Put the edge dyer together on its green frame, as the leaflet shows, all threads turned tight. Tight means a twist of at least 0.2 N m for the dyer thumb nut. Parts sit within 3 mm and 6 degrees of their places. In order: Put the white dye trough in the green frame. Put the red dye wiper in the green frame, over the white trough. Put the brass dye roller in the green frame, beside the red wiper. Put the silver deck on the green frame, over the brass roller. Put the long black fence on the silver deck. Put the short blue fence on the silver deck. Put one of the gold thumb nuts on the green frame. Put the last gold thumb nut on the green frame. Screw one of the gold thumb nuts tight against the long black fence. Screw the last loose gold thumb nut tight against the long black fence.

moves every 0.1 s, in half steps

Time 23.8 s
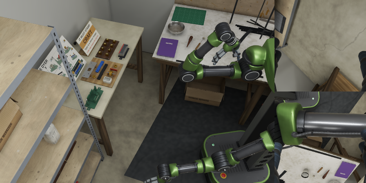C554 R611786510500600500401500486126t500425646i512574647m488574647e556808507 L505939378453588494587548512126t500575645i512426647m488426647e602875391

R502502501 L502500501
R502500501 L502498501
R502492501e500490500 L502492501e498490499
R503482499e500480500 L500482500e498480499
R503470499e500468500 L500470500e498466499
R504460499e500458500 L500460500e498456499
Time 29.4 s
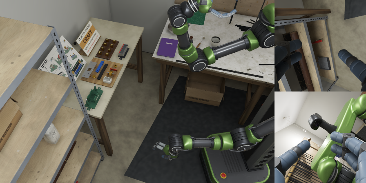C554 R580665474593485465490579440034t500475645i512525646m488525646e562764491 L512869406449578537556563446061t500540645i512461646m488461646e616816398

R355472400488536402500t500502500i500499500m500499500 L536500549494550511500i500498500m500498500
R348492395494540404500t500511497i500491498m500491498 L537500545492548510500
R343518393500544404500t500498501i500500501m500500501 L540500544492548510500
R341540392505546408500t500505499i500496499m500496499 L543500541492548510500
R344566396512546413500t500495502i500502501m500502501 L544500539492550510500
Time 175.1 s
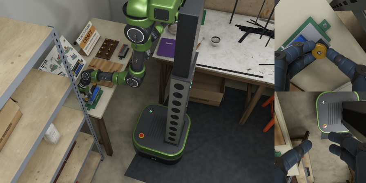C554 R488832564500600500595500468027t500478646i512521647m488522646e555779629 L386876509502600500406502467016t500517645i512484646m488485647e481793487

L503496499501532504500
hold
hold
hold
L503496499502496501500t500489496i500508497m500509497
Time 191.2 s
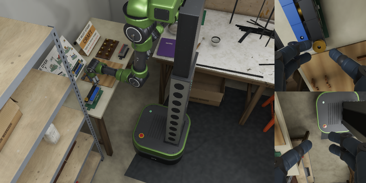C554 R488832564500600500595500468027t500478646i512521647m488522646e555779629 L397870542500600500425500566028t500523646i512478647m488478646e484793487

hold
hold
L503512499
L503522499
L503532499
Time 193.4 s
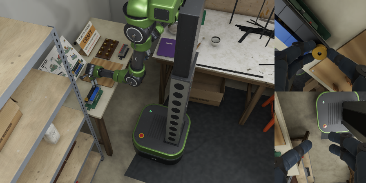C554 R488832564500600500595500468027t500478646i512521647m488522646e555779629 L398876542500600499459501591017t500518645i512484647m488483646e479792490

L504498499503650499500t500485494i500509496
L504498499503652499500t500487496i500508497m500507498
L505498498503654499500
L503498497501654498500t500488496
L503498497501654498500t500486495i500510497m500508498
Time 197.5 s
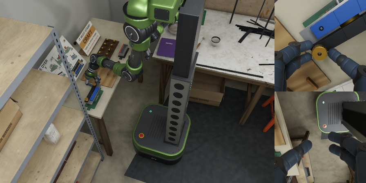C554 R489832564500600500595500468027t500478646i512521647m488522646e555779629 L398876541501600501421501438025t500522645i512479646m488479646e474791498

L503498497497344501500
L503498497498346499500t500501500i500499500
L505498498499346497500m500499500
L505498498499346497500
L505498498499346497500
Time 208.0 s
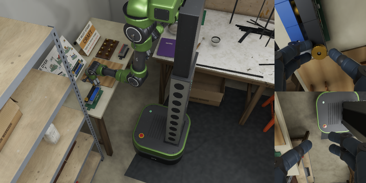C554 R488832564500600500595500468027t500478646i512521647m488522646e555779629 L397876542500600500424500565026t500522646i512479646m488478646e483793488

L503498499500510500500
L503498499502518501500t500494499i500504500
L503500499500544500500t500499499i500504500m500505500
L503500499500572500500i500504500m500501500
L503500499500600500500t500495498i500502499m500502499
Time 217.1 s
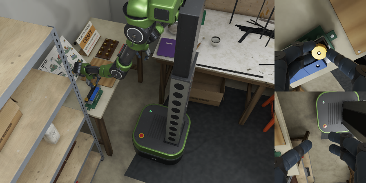C554 R488832564500600500595500468027t500478646i512521647m488522646e555779629 L398877542499600500583501555015t500517644i512484646m488485646e456785500

L503496499498654499500
L503496499498654499500
L503496499498656499500
L503496499498656499500
L503496499497656501500
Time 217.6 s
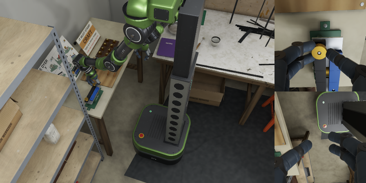C554 R488832564500600500595500468027t500478646i512521647m488522646e555779629 L398877541500600501584501446015t500517644i512484646m488485646e450780509

L503496499497656501500
L503498499497656501500
L503498499497656501500
L503498499499656502500
L502496501499656504500
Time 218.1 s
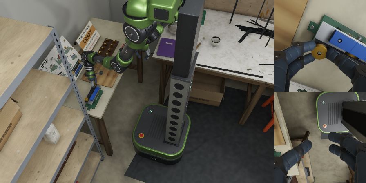C554 R488832564500600500595500468027t500478646i512521647m488522646e555779629 L398877541501600501495501400016t500517645i512484646m488485646e461785508

L502496501499656504500
L502496501499656504500
L502498501499656504500
L502498501501656504500
L502496501501652504500
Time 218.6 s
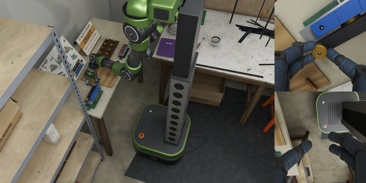C554 R488832564500600500595500468027t500478646i512521647m488522646e555779629 L398877542502600500411502455016t500518645i512484646m488485646e476791496

L502496501502638505500
L502496501502624505500
L500496500502602505500i500511496
L500496500502568505500
hold
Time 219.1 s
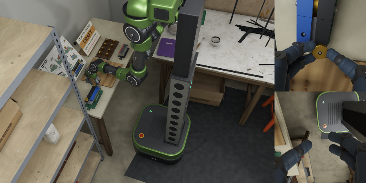C554 R488832564500600500595500468027t500478646i512521647m488522646e555779629 L398877542501600499406502533015t500518645i512485646m488486646e483793489

hold
hold
Lt500486495i500510496m500509496
Lt500491497i500506498m500505498
L501496498501496503500t500496499i500503499m500502499
L501496498500490500500t500501500i500501500m500501500
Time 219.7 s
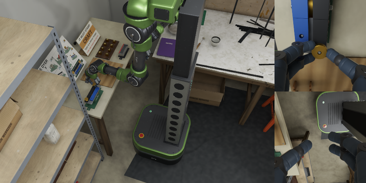C554 R488832564500600500595500468027t500478646i512521647m488522646e555779629 L398877542500600500408500538017t500518645i512483646m488484646e483793489

L503496499500466500500t500502500i500499500m500499500
L501498498500434500500t500503500i500497500m500498500
L501498498500406500500t500503500
L501500496500382500500
L501500496499362502500i500498500m500498500
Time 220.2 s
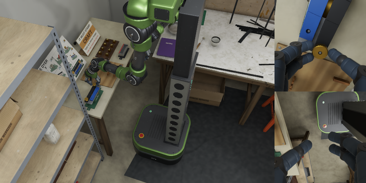C554 R489832564500600500595500468027t500478646i512521647m488522646e555779629 L398876542501600500400501495023t500522645i512481647m488482646e481792491

L501500498499348502500i500498500m500497500
L501498498499340504500m500497500
L501498498497338501500m500497500
L503498497497338501500i500499500
L503498497498338499500
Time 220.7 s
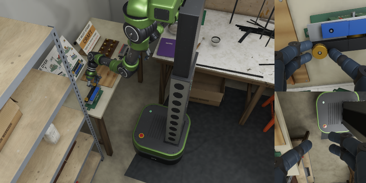C554 R488832564500600500595500468027t500478646i512521647m488522646e555779629 L398876541500600501446501416026t500523645i512479647m488479646e468788504

L505498498499338497500
L505498498499338497500
L505498498499338497500
L505498498499338497500
L505496498501338498500
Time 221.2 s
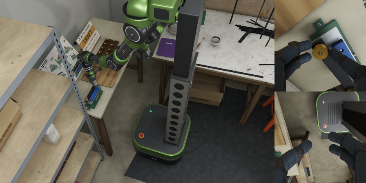C554 R488832564500600500595500468027t500478646i512521647m488522646e555779629 L398877542499600500552501414027t500523645i512478647m488478646e452781511

L505496498501338498500
L505496498501338498500
L505498498501338498500
L504498499501338498500
L504500499503338499500
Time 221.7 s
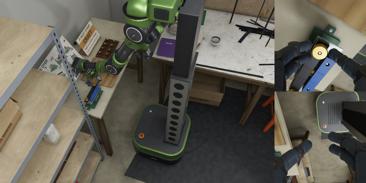C554 R488832564500600500595500468027t500478646i512521647m488522646e555779629 L398876542499600499598501519027t500523645i512478647m488478646e453783503

L504498499503344499500
L504498499503382499500
L504498499503430499500
hold
hold
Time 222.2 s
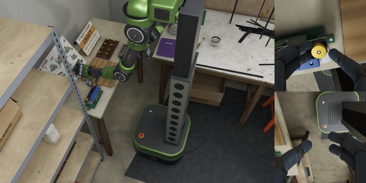C554 R489832564500600500595500468027t500478646i512521647m488522646e555779629 L398876542500600500559499580027t500523645i512478647m488478646e463788496

hold
hold
Lt500495500i500505500m500504500
hold
Li500505500m500504500
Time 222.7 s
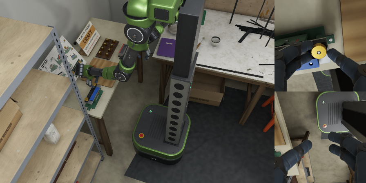C554 R488832564500600500595500468027t500478646i512521647m488522646e555779629 L398876542500600500559499581024t500521645i512480647m488479646e463788495

Lt500495500i500502500m500504500
Lt500501500i500500499m500504500
Lt500499500i500502500m500501500
Lt500490496i500509497m500507497
Lt500481492i500515495m500513495
L503500499499520502500t500481491i500516494m500514494
L503500497499560502500t500481492i500516494m500514495
L503500497499598502500t500482492i500516494
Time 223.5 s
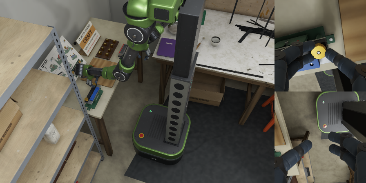C554 R489832564500600500595500468027t500478646i512521647m488522646e555779629 L398876542500600500566500575015t500516644i512483646m488484646e462788496

L501498496500624500500t500480491i500517493m500515494
L501498496499634497500t500479490i500518492m500517493
L501498496499638497500t500476488i500520491m500518492
L501498496499640497500m500519492
L501496496500640500500t500475487i500520492
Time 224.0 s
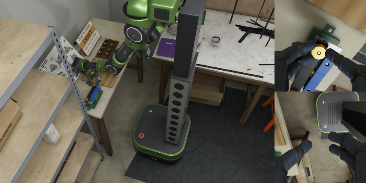C554 R489832564500600500595500468027t500478646i512521647m488522646e555779629 L398877542500600500600500496015t500516644i512484646m488484646e451782505

L501496496500640500500
L501496496500640500500
L501498498498640499500
L499498497498640499500
L499498497497632501500
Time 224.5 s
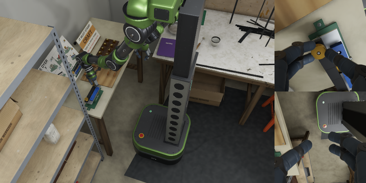C554 R488832564500600500595500468027t500478646i512521647m488522646e555779629 L398877541500600501555500416014t500516644i512484646m488484646e453781510

L501498498499614502500
L500498500499596502500
L500498500499584502500
L500498500499580502500
L500498500499580502500
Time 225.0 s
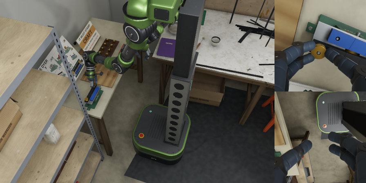C554 R488832564500600500595500468027t500478646i512521647m488522646e555779629 L398876541501600500489500401014t500516644i512484646m488484646e462786507

L502498501500578500500
L502498501500578500500
L502498501502578501500
L502498501502578501500
L504500501502578501500
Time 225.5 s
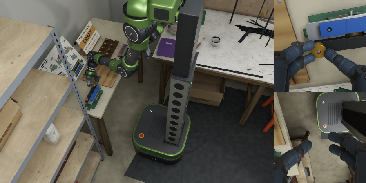C554 R488832564500600500595500468027t500478646i512521647m488522646e555779629 L397876541501600500440500420010t500512642i512483647m488487645e470789502

L505504498500578500500t500481491
L505506498500578500500
L505506498500578500500
L505506498500568500500
hold
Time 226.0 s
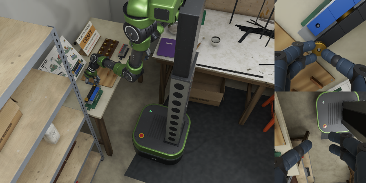C554 R489832564500600500595500468027t500478646i512521647m488522646e555779629 L397875542500600499408499460007t500510642i512484646m488488645e477791496

L506506496502524501500
hold
hold
L505506493501502498500
hold
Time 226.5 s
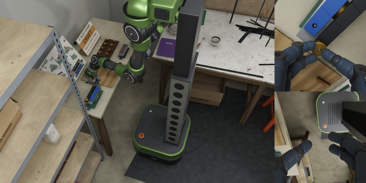C554 R489832564500600500595500468027t500478646i512521647m488522646e555779629 L397875542499600500405499469007t500510642i512484646m488488645e478792494

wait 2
Lt500488495i500515494m500510495
Lt500502501i500503498m500498499
Lt500513503i500494500m500489501
Lt500515504i500492501m500487502
Lt500518504i500492501m500486502
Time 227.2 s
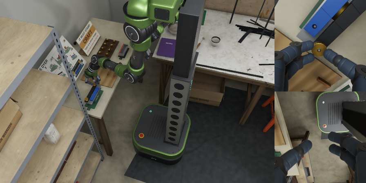C554 R489832564500600500595500468027t500478646i512521647m488522646e555779629 L397875542499600499405499470014t500514642i512481646m488484645e478792494

Li500495501m500494501
Lt500503501i500499500m500499500
L503500499500496500500t500498500
L504500499500472500500
L503502499500442500500
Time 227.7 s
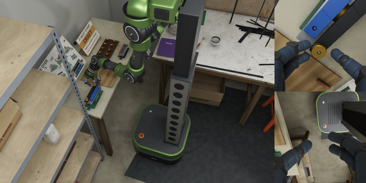C554 R489832564500600500595500468027t500478646i512521647m488522646e555779629 L397876541500600500406500467033t500526646i512476647m488476647e478792494

L503502499500416500500
L501500498500408500500
L503498499500428500500
L503498499500456500500
hold
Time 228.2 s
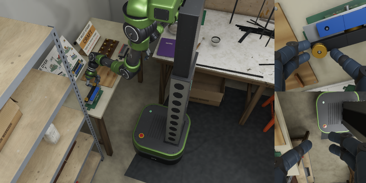C554 R488832564500600500595500468027t500478646i512521647m488522646e555779629 L397876542500600500433500425032t500525646i512476647m488476647e472790500

L503500497
hold
hold
hold
Lt500496500i500504500m500504500
Lt500495500i500505500m500505500
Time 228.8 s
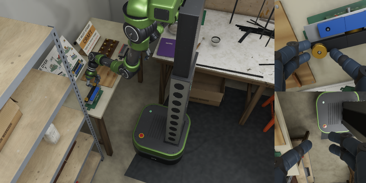C554 R488832564500600500595500468027t500478646i512521647m488522646e555779629 L398876541500600500435500424029t500523646i512477647m488477647e471790501

Lt500495500i500505500m500505500
Lt500495500i500505500m500505500
Lt500495500i500505500m500505500
Lt500495500i500505500m500505500
Lt500500499i500502500m500506500
Lt500491496i500507497m500507497
Lt500481491i500515494m500514494
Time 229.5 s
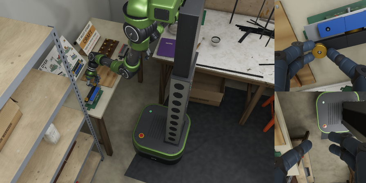C554 R489832564500600500595500468027t500478646i512521647m488522646e555779629 L398876541500600500435500424017t500518645i512484647m488484647e471790501

Lt500472485i500521490m500520490
L501500498500504500500t500473486
L503500499500522500500t500475488m500520491
L502500501500544500500i500521491
L503504499500562500500t500481491i500520491
L500506500500572500500
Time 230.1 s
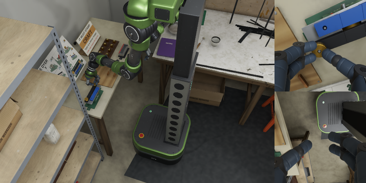C554 R489832564500600500595500468027t500478646i512521647m488522646e555779629 L397875541500600500423500436008t500511642i512486646m488486646e473790499

L501506498500578500500
L503508499500580500500
L505508498500580500500
L506508496500576500500
L504508495500558500500
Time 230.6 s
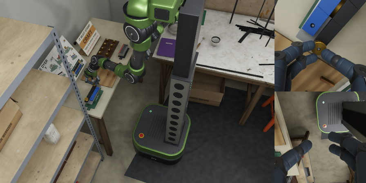C554 R489832564500600500595500468027t500478646i512521647m488522646e555779629 L397875543500600500402500482006t500510642i512483646m488489645e479792493

L505508493
hold
hold
hold
hold
L503506491t500484492i500520492m500511494
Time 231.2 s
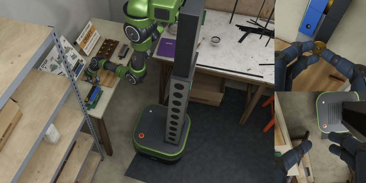C554 R489832564500600500595500468027t500478646i512521647m488522646e555779629 L397875543500600500400500496005t500510642i512483646m488492645e481792492

Lt500494498i500511496m500502498
L503504491t500508503i500499500m500490501
L504500489t500514504i500494501m500486502
L504492489t500516504i500494501m500483503
L505480493500502500500t500514503i500494501m500488502
L503470499t500505501i500498500m500496501
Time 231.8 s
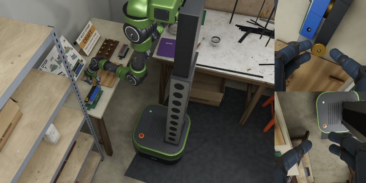C554 R488832564500600500595500468027t500478646i512521647m488522646e555779629 L397873541500600500400500497032t500526646i512477647m488476647e482793491

L502468501t500500499
L502478501t500498499m500501500
L503488499
Lt500499500
hold
hold
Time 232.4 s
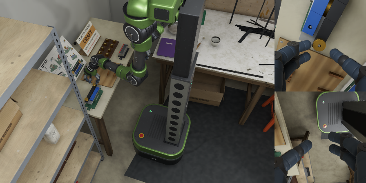C554 R488832564500600500595500468027t500478646i512521647m488522646e555779629 L397870542500600500400500497030t500524645i512477647m488477647e483793490

L505482498t500504500i500495500m500496500
L515462495t500513500i500487500m500487500
L546446484t500521500i500479500m500479500
L582442472t500521500i500479500m500479500
L613444462
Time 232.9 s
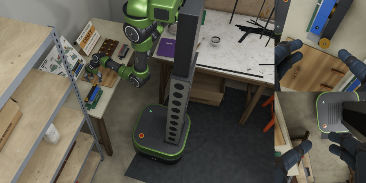C554 R488832564500600500595500468027t500478646i512521647m488522646e555779629 L401864541500600500400500497059t500539646i512463647m488463647e488793486

L625450458
L611462463
L587472469
L551484482
L527494490
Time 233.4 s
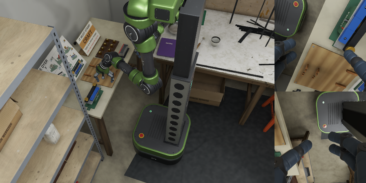C554 R489832564500600500595500468027t500478646i512521647m488522646e555779629 L422855533499600500400499497079t500549645i512452647m488452647e502792472

hold
hold
L503500499
hold
hold
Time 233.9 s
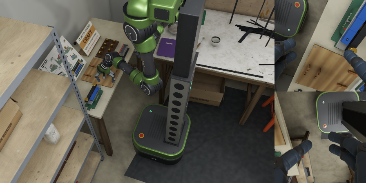C554 R488832564500600500595500468027t500478646i512521647m488522646e555779629 L423855533500600500400500497079t500549645i512452647m488452647e503791471

hold
hold
hold
hold
hold
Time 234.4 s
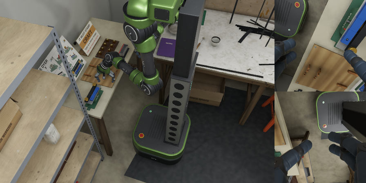C554 R488832564500600500595500468027t500478646i512521647m488522646e555779629 L423855533500600500400500497079t500549645i512452647m488452647e503791471

done
